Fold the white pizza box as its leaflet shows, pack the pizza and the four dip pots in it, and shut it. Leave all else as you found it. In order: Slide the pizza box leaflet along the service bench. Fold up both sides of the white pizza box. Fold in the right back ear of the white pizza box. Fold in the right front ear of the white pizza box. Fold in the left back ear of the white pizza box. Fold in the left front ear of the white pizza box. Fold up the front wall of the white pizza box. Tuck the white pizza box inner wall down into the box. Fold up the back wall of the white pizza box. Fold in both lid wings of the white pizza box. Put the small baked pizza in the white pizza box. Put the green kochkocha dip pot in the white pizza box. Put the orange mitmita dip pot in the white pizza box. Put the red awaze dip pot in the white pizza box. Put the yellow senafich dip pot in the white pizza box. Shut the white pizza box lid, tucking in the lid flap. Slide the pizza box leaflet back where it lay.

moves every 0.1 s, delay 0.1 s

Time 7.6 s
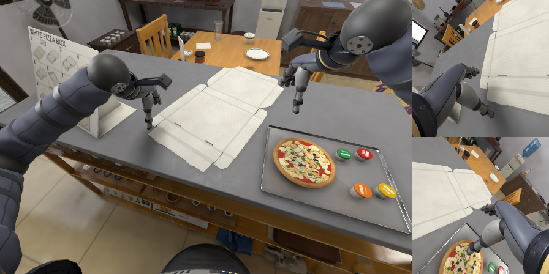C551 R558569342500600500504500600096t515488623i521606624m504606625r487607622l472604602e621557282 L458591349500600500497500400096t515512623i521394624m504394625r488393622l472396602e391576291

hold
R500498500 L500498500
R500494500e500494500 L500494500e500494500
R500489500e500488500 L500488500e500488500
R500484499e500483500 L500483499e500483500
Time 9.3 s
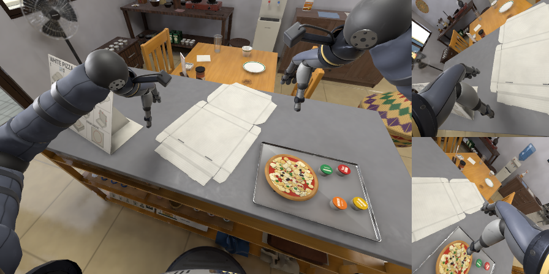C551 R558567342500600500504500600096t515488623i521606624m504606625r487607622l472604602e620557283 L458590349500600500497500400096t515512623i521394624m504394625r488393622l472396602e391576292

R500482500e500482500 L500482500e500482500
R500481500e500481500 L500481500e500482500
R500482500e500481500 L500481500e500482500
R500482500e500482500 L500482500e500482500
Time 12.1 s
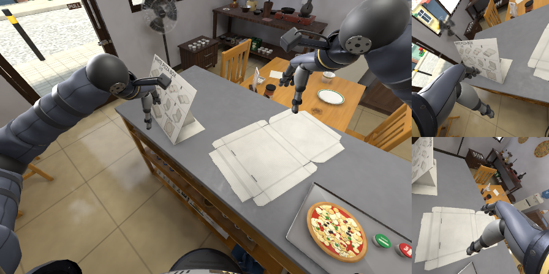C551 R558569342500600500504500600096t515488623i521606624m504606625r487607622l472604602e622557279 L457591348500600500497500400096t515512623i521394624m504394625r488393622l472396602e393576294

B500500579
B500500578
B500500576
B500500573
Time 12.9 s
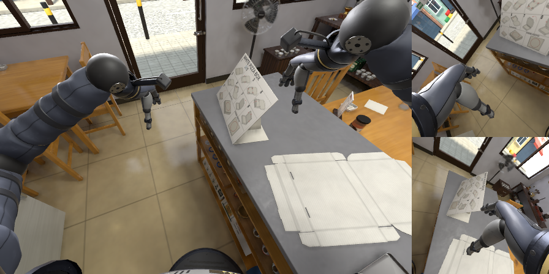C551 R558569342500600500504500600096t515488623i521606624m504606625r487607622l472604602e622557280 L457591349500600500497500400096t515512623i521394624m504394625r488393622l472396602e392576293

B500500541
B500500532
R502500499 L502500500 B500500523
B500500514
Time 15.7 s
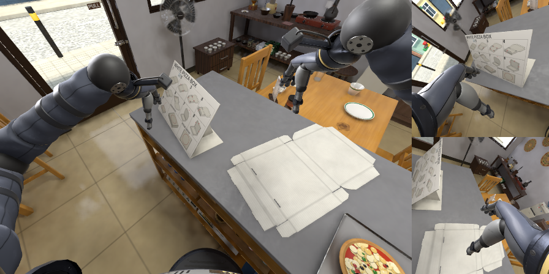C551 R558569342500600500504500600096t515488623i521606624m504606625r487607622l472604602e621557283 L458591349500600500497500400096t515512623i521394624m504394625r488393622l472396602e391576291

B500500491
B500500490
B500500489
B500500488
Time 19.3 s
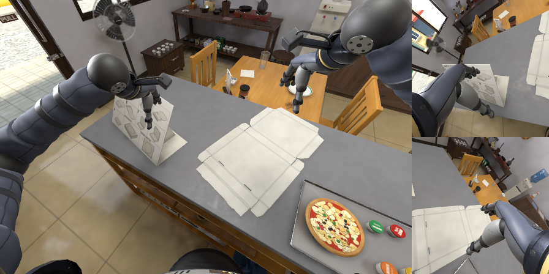C551 R558569342500600500504500600096t515488623i521606624m504606625r487607622l472604602e621557283 L458591349500600500497500400096t515512623i521394624m504394625r488393622l472396602e390576291

B500500495
B500500495
B500500494
B500500493
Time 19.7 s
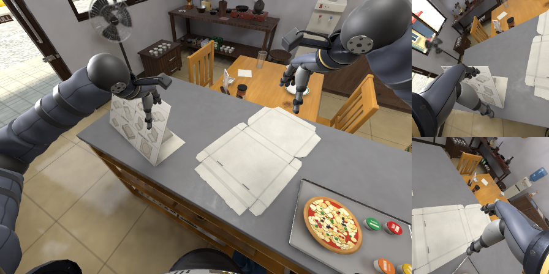C551 R558569342500600500504500600096t515488623i521606624m504606625r487607622l472604602e621557283 L458591349500600500497500400096t515512623i521394624m504394625r488393622l472396602e390576291

B500500493
B500500493
B500500492
B500500492
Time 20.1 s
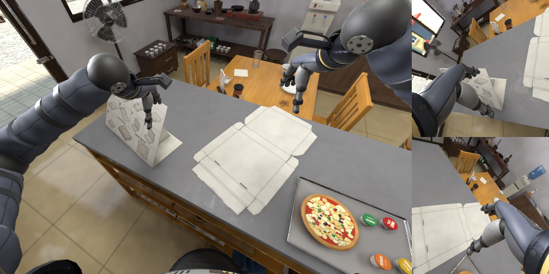C551 R558569342500600500504500600096t515488623i521606624m504606625r487607622l472604602e620557283 L458591349500600500497500400096t515512623i521394624m504394625r488393622l472396602e390576291

B500500492
B500500492
B500500491
B500500491
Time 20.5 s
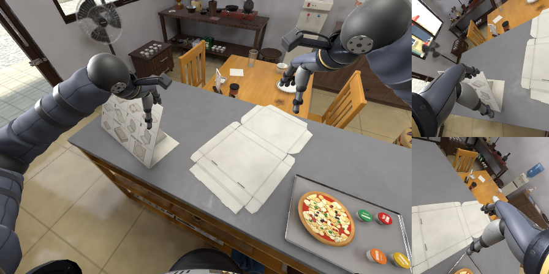C551 R558569342500600500504500600096t515488623i521606624m504606625r487607622l472604602e620557283 L458591349500600500497500400096t515512623i521394624m504394625r488393622l472396602e390576291

B500500491
B500500492
B500500492
B500500491
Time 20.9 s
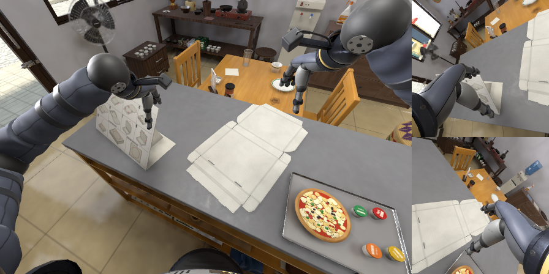C551 R558569342500600500504500600096t515488623i521606624m504606625r487607622l472604602e620557283 L458591349500600500497500400096t515512623i521394624m504394625r488393622l472396602e390576291

B500500491
B500500491
B500500492
B500500492
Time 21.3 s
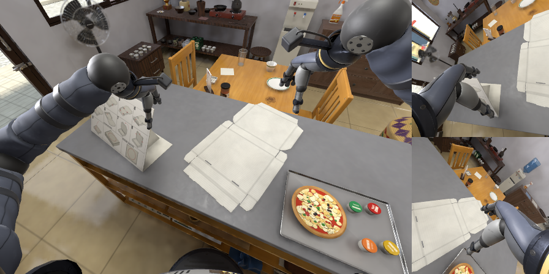C551 R558569342500600500504500600096t515488623i521606624m504606625r487607622l472604602e620557283 L458591349500600500497500400096t515512623i521394624m504394625r488393622l472396602e390576291

B500500492
B500500492
B500500492
B500500493
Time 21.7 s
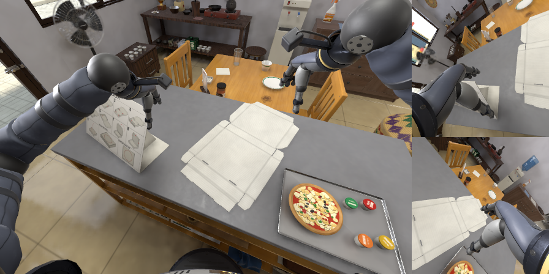C551 R558569342500600500504500600096t515488623i521606624m504606625r487607622l472604602e621557283 L458591349500600500497500400096t515512623i521394624m504394625r488393622l472396602e390576291

B500500493
B500500494
B500500494
B500500495
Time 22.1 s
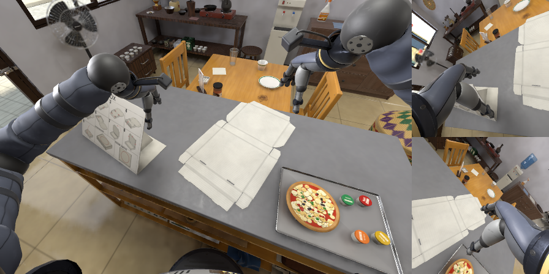C551 R558569342500600500504500600096t515488623i521606624m504606625r487607622l472604602e621557283 L458591349500600500497500400096t515512623i521394624m504394625r488393622l472396602e390576291

B500500495
B500500495
B500500496
B500500497
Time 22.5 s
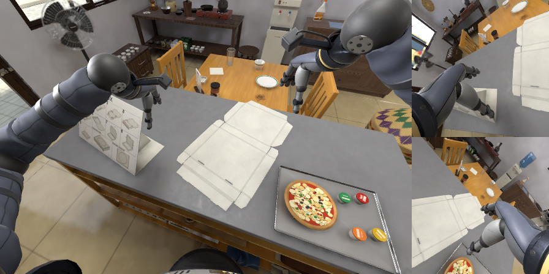C551 R558569342500600500504500600096t515488623i521606624m504606625r487607622l472604602e621557283 L458591349500600500497500400096t515512623i521394624m504394625r488393622l472396602e390576291

B500500497
B500500497
hold
hold
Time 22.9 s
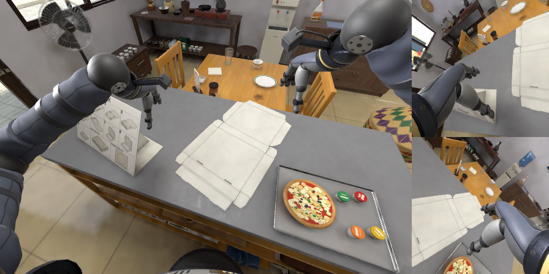C551 R558569342500600500504500600096t515488623i521606624m504606625r487607622l472604602e621557283 L458591349500600500497500400096t515512623i521394624m504394625r488393622l472396602e390576291

B500500499
B500500493
B500500480
R502500499 L501500500 B500500463
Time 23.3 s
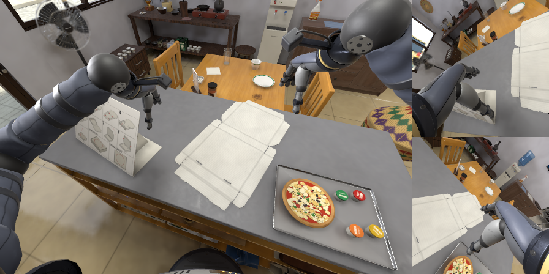C551 R558569342500600500504500600096t515488623i521606624m504606625r487607622l472604602e621557283 L458591349500600500497500400096t515512623i521394624m504394625r488393622l472396602e390576290

L503500500 B500500448
B500500439
L503499499 B500500438
B500500442
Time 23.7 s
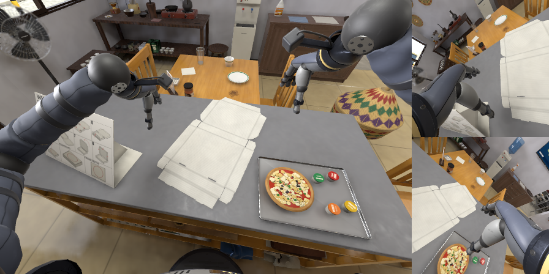C551 R558569342500600500504500600096t515488623i521606624m504606625r487607622l472604602e619557285 L458591349500600500497500400096t515512623i521394624m504394625r488393622l472396602e389576288

B500500452
B500500467
L498500500 B500499485
R497500501 L497500500
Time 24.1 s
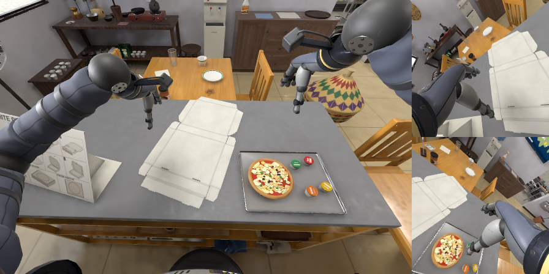C551 R558569342500600500504500600096t515488623i521606624m504606625r487607622l472604602e620557283 L458591349500600500497500400096t515512623i521394624m504394625r488393622l472396602e390576291

hold
hold
hold
hold
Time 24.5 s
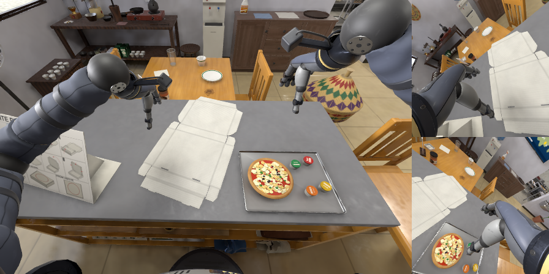C551 R558569342500600500504500600096t515488623i521606624m504606625r487607622l472604602e621557282 L458591349500600500497500400096t515512623i521394624m504394625r488393622l472396602e391576291

B500500500
Li499500500m500504500
Li498500500m500524497r500516501l500505502
Li496500500m501551480r500544493l502529507
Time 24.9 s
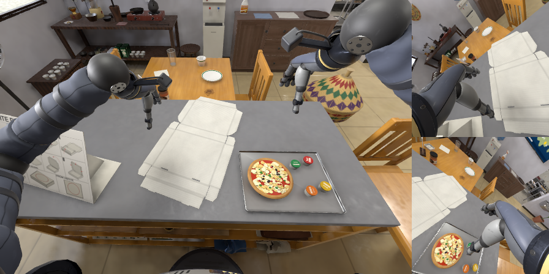C551 R558569342500600500504500600096t515488623i521606624m504606625r487607622l472604602e621557283 L458591349500600500497500400096t515512623i521394624m504396625r488393622l472396602e390576291

Li495500500m502555456r502563465l506558492
Lm502535456r503549448l507559464
Lm501513473r502521456l505534455
Lr501504480l501507467
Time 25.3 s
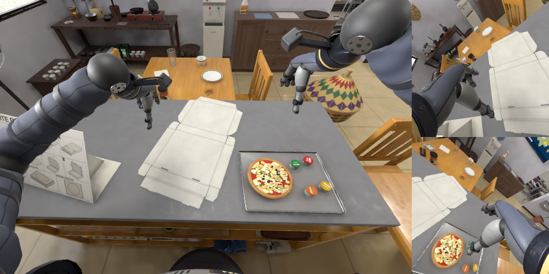C551 R558569342500600500504500600096t515488623i521606624m504606625r487607622l472604602e621557283 L458591349500600500497500400072t515512623i516396624m506455582r490460581l479460584e390576291

Lm500501495l500500488
Lr500500498l501500498
Ri499500500m500496500 Lr500499496l500500496
Ri497500500m500476497r500484501l500495502 Lr500500498l500500498
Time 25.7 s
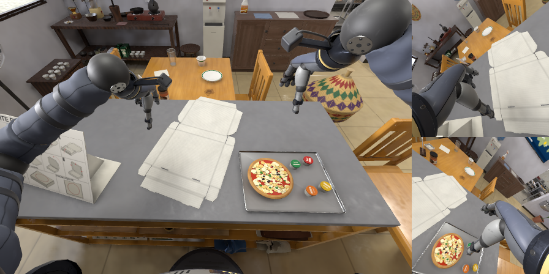C551 R558569342500600500504500600096t515488623i521606624m504606625r487607622l472604602e621557283 L458591349500600500497500400071t515512623i515396624m506456575r490460570l479461563e391576291

Ri496500500m501449480r500456492l502471507 Lr500500498l500500498
Ri495500500m502445456r502438465l506442491 Lr500500499l500500499
Rm502465456r503451448l507441464
Rm501487472r503477457l505466455
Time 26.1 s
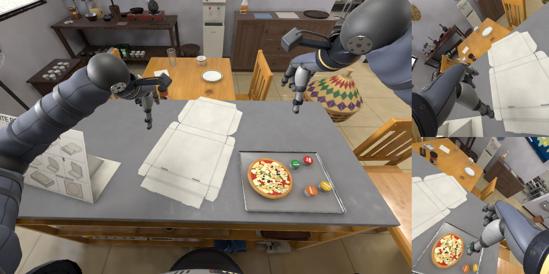C551 R558569342500600500504500600074t515488623i516605624m505549595r488550602l475559604e621557283 L458591349500600500497500400071t515512623i515396624m506456575r490460567l479461560e391576291

Rr501496479l501493467
Rm500499495l500501486
Rr500501496l501500495
Rt500501500i500498501 Lt500499500i500501500
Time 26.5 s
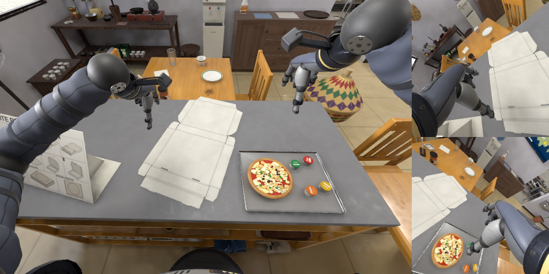C551 R558569342500600500504500600072t515488623i515605624m506544576r490540569l479539562e621557283 L458591349500600500497500400071t515512623i515396624m506456575r490460567l478461560e391576291

R494513497501501500500t500509502i500485502l500500499 L490501499498501500500t500491501i500509501
R485534494502502500500t500511501i500483499r500500499l500500499 L474502498496502501500t500488502i500512501
R479547492503502500500t500514500i500487497 L463502497494503501500t500486500
R477549491503502499500t500512495i500490487 L460503497493503501500t500488494i500504498
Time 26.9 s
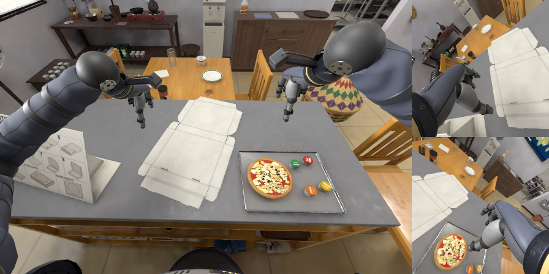C551 R554579341500600502506498600054t515497625i515589625m506544574r490540567l479539560e620560282 L450592348499600496494496400056t515503624i515408627m506456575r490460567l478461560e387575288

R478549491503502500500t500511490i501489484 L461503497494503501500t500489489i500506490
R479550491503502500500t500512483i500493488 L462503497494504501500t501488483i500510484
R479550491503502500500t500507489i500497493e490524502 L463503497493504501500t501489487i501510483
R479549491503502500500t500505492i500499498 L463503497493503501500t501487492i501510490
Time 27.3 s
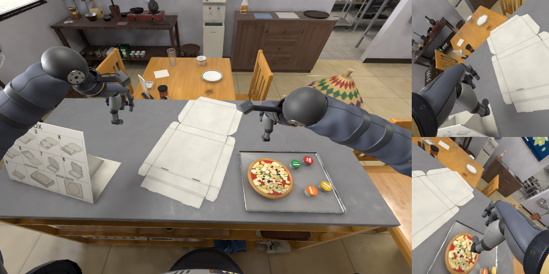C551 R544601337501600506509494599033t516513612i516578609m506544574r490540566l479539560e617572283 L433593346497599486489485402034t517487611i516419614m506456575r490460567l478461560e378572278

R479549491502502500500t499502500i500498499r500500499 L462503497494503501500t500490497i501510496
R478550491502502500500t500507498i501493498m500500497r500500497l500500498 L461503497494503501500t500495499
R479550491503502499500t500502499i500498499m500499500r500500499l500500499 L462503497494503501500t500499500i501505500
R479549491503502499500t501500498i500502500r500500501l500500501e481528499 L463503497494503501500i500503500
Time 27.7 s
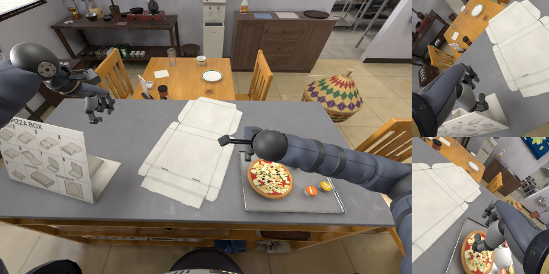C551 R535623333501599510512490599025t515518608i517574607m506544573r490540565l479539559e611584283 L416595344495597476485476404018t517476606i517430607m506456575r490460567l478461560e373568271

R479549491503503500500l500500501e480527499 L463503497493503501500
R479549491503503500500l500500501e479528497 L462503498493503501500t500497500
R479550491503502500500e478528495 L462503498494503501500t500496499i501505499m500500499r500500499l500500499
R479549492503502500500e477526493 L463503497494504501500t500498500i500501500m500501500l501500500
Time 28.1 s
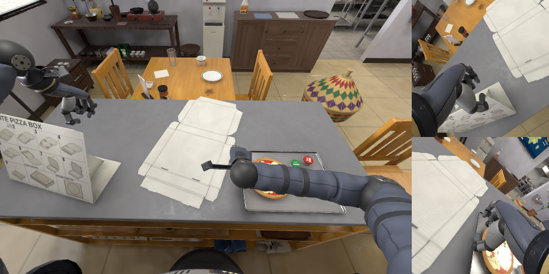C551 R526645329502599514515486598028t516517607i516577607m506543574r490540566l479539560e602597283 L399596343493594467480466408016t517475607i517432607m506456574r490460567l478461560e370566267

R485536493503501500500e482519494 L473502497495503501500t501497499i501504499m500500499r500500499l501500499
R493515496 L488500499t501500500i499498500m500500501l500500501
hold
Lt500501501
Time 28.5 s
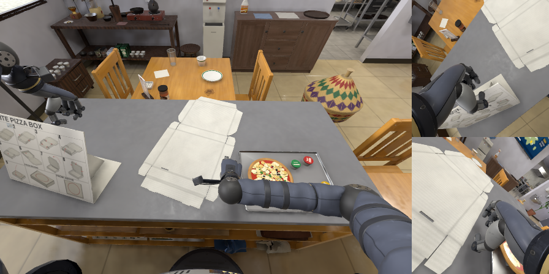C551 R520657327503598517516482597028t516517607i516577607m506543574r490540566l479539560e595605280 L390597342491592462478461411012t518473606i517434607m506457574r490460566l479461559e370565266

Li500499501r500500501
hold
L499502499t500495500i501504501
L499508496i501505500
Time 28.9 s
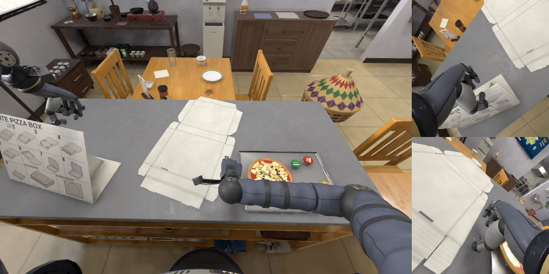C551 R520657327503598517516482597028t516517607i516577607m506543574r490540566l479539560e594605280 L390596342491592462478461411014t518473607i517432608m506456575r490460566l478461560e370565266

L500514493i500505500
L500516491i500506500
L499516491t500499500i500505500
L499517492t500499500i501506500
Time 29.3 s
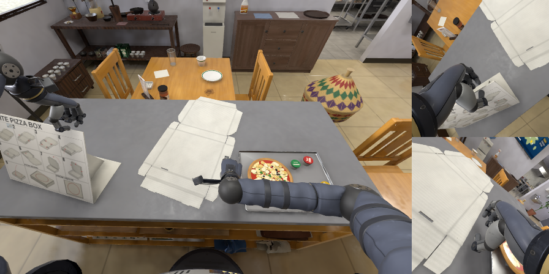C551 R520657327503598517517482597028t516517607i516577607m506543574r490540566l479539560e594605280 L389603339490592462478461411006t518468607i518439608m506456575r490460566l478461560e368565262

L499515493500501500500t500498500i501506500
L500508496t500497500i501506500
L500502499t500496499i501506499
Li500500499
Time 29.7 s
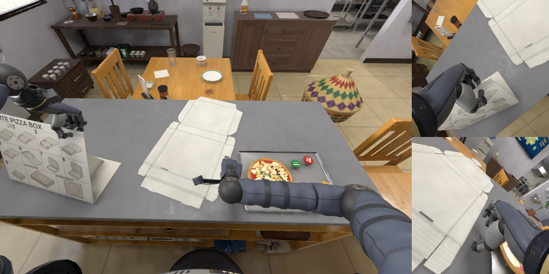C551 R520657327503598517517482597028t516517607i516577607m506543574r490540566l479539560e594605280 L389607337490592462477461411000t518466607i519445609m506457574r490460566l478461560e367564258

R500500500 Lt500497500
R500500500 Lt500497500
Lt500497500
Lt500496500
Lt500498499i500503499m500500499r500500499l501500499
Lt501495497i501506497m500500497r500500497l501500497
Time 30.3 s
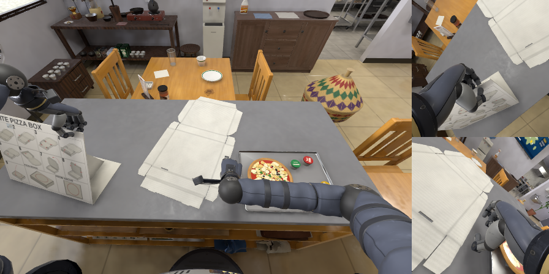C551 R520657327503598517517482597028t516517607i516577607m506543574r490540566l479539560e594605280 L389607337490592462477461411000t518461607i519445608m506456574r490460566l478461560e367564258

Lt501492494i502509495
Lt501492495m500500497r500500497
L498500501t501491495m500500497r500500497l501500497
L489500501m500500497r500500497
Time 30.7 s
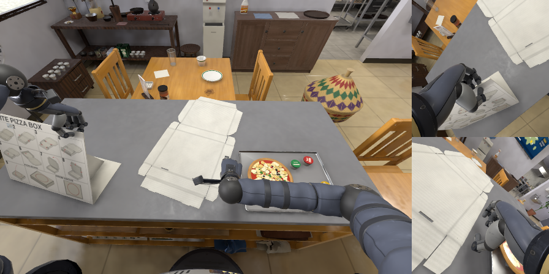C551 R520657327503598517517482597028t516517607i516577607m506543574r490540566l479539560e595605280 L389607337490592462477461411000t518461606i521447607m506456571r490460563l479461557e367564258

L479500500m500500497r500500497
L474500500m500500497r500500497l500500498
L476500500
L486500500m500500497r500499497l500500498
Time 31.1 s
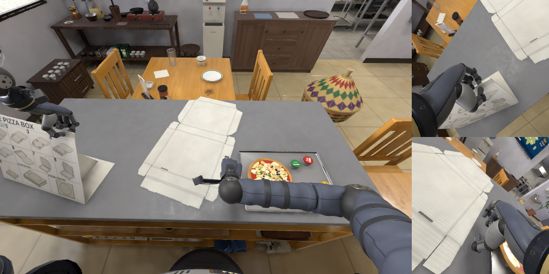C551 R520657327503598517517482597028t516517607i516577607m506543574r490540566l479539560e594605280 L380607337490592462477461411000t519461606i521447607m506456567r490460560l479461554e366563257

hold
Lm500500497l500499498
hold
R500501500 Lt500494497i499506497m500499499r500499499
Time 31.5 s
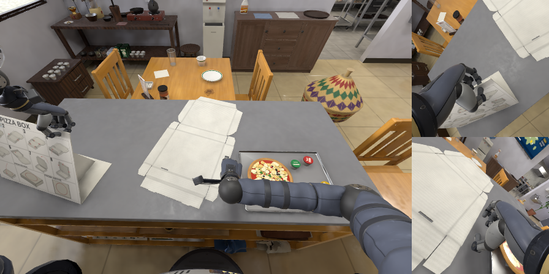C551 R520657327503598517517482597028t516517607i516577607m506543574r490540566l479539560e594605280 L378607337490592462477461411000t518461606i521447607m506456564r491460557l479460552e366563256

R500505500 Lt500498499i500502499m500500501r500500501l500501501
R500509500 Lt500501500i500499500r500500501
Lt500503500i501498500
L501496502t500504500i500496500
